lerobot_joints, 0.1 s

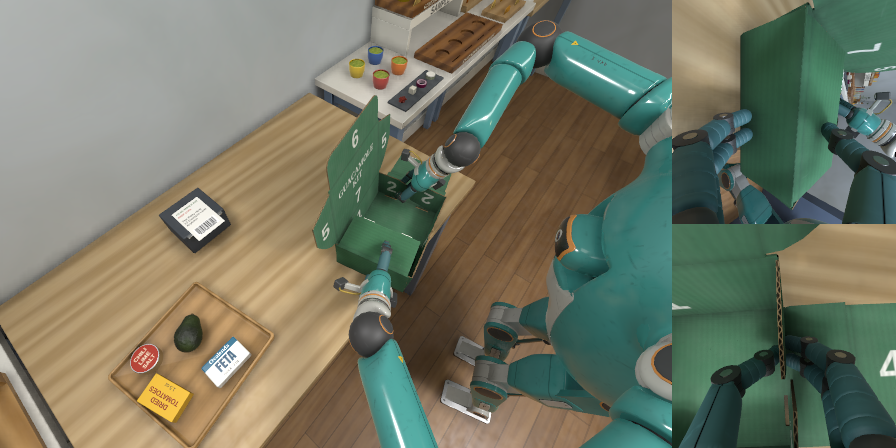R joints 101 55 -94 116 -125 69 5, 518 -116 852, 47 0 -89, -2 -100 -1, 0, tips 0 -7 144, 12 7 145, -12 7 147. L joints 55 74 -50 111 -65 34 -59, 479 128 883, 22 -80 -56, 0 -57 82, 76, tips 0 50 145, 12 -43 146, -12 -43 146. Torso joints 443. Base. Camera 402 473 1564, 26 -49 -83, -89 -46 -1
{"right_j1.pos": 101.3, "right_j2.pos": 55.0, "right_j3.pos": -93.7, "right_j4.pos": 115.8, "right_j5.pos": -124.9, "right_j6.pos": 68.6, "right_j7.pos": 5.3, "right_grip.pos": 0, "right_thumb_x.pos": 0.0, "right_thumb_y.pos": -7.1, "right_thumb_z.pos": 144.3, "right_index_x.pos": 11.5, "right_index_y.pos": 6.5, "right_index_z.pos": 144.9, "right_middle_x.pos": -11.5, "right_middle_y.pos": 7.0, "right_middle_z.pos": 146.9, "left_j1.pos": 54.7, "left_j2.pos": 73.8, "left_j3.pos": -50.0, "left_j4.pos": 110.8, "left_j5.pos": -65.1, "left_j6.pos": 34.2, "left_j7.pos": -59.3, "left_grip.pos": 61, "left_thumb_x.pos": 0.0, "left_thumb_y.pos": 50.2, "left_thumb_z.pos": 145.0, "left_index_x.pos": 11.5, "left_index_y.pos": -43.2, "left_index_z.pos": 146.5, "left_middle_x.pos": -11.5, "left_middle_y.pos": -43.4, "left_middle_z.pos": 146.3, "t1.pos": 442.9, "forward.pos": 0.0, "left.pos": 0.0, "turn_left.pos": 0.0}

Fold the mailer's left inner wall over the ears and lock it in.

{"right_j1.pos": 101.2, "right_j2.pos": 54.9, "right_j3.pos": -93.8, "right_j4.pos": 115.2, "right_j5.pos": -124.0, "right_j6.pos": 68.3, "right_j7.pos": 4.5, "right_grip.pos": 0, "right_thumb_x.pos": 0.0, "right_thumb_y.pos": 14.3, "right_thumb_z.pos": 131.5, "right_index_x.pos": 11.5, "right_index_y.pos": -9.6, "right_index_z.pos": 137.6, "right_middle_x.pos": -11.5, "right_middle_y.pos": -12.3, "right_middle_z.pos": 136.6, "left_j1.pos": 57.5, "left_j2.pos": 74.3, "left_j3.pos": -54.1, "left_j4.pos": 112.5, "left_j5.pos": -73.6, "left_j6.pos": 29.8, "left_j7.pos": -51.7, "left_grip.pos": 52, "left_thumb_x.pos": 0.0, "left_thumb_y.pos": 42.2, "left_thumb_z.pos": 145.0, "left_index_x.pos": 11.5, "left_index_y.pos": -40.2, "left_index_z.pos": 146.5, "left_middle_x.pos": -11.5, "left_middle_y.pos": -40.4, "left_middle_z.pos": 146.3, "t1.pos": 442.6, "forward.pos": 0.1, "left.pos": 0.1, "turn_left.pos": 0.0}
